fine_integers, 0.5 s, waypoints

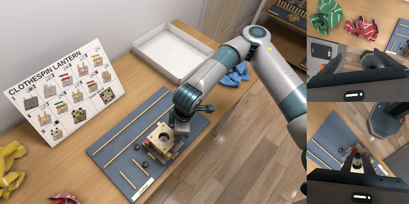R 470 -282 117, 0 0 -100, -29 96 0, 34. L 677 244 304, 0 0 -100, 0 -100 0, 128. Base. Camera 444 99 898, 18 -52 -83, -93 -37 3
47020,-28170,11734,4658,-31024,-39,3385,67733,24428,30403,-31410,-21,29,12800,0,0,0

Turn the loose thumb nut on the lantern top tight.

47037,-28190,11647,6297,-30722,-87,0,67740,24435,30395,-31402,-20,27,12800,3,0,-4
